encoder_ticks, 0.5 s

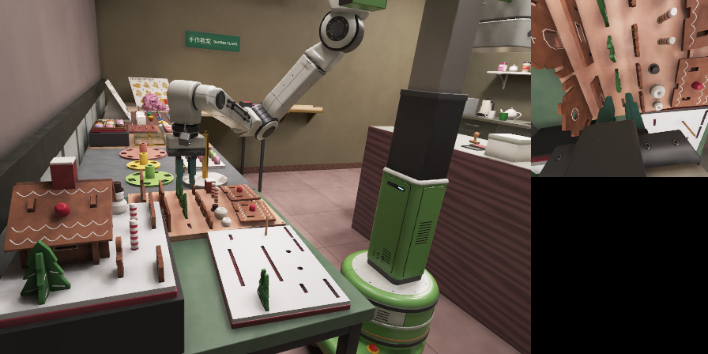R joints 48 37 -81 110 40 -111 138, 789 32 106, 0 0 -100, -100 1 0, 21. Torso joints 597. Base. Camera 927 888 404, -38 -87 -31, -92 38 7
2593,2468,1123,3300,2498,786,3620,21,597,0,0,2048

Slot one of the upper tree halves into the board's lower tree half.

2611,2469,1096,3278,2493,818,3609,21,597,0,0,2048
